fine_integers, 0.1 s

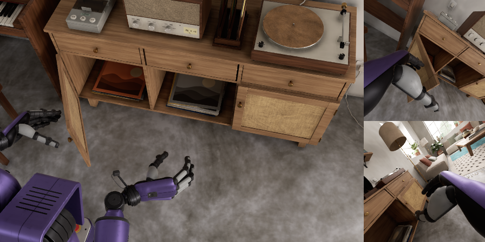R 616 -547 565, 96 -14 -26, -12 -99 11, 82, tips 26 27 218, 37 133 219, 7 137 219, -22 137 213, -48 145 192. L 649 60 556, 29 -84 -46, -89 -41 18, 168, tips 26 19 216, 37 -183 218, 7 -183 219, -22 -184 213, -49 -181 180. Camera -113 -808 2130, 51 15 -85, 24 -97 -3
61646,-54731,56480,23739,-490,18070,8184,2636,2715,21755,3663,13318,21945,707,13719,21931,-2179,13743,21279,-4816,14522,19153,64863,6004,55588,19281,-10906,10153,16800,2632,1858,21618,3683,-18257,21824,700,-18315,21921,-2188,-18403,21274,-4907,-18090,17993

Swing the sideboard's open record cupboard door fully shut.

65802,-56717,55742,24147,-471,17334,6466,2636,3615,21755,3663,12318,21945,707,12518,21931,-2179,12543,21279,-4816,13522,19153,66501,3010,55016,19604,-11565,10628,16800,2620,1847,21620,3687,-18233,21832,697,-18292,21926,-2195,-18392,21276,-4909,-18076,18002
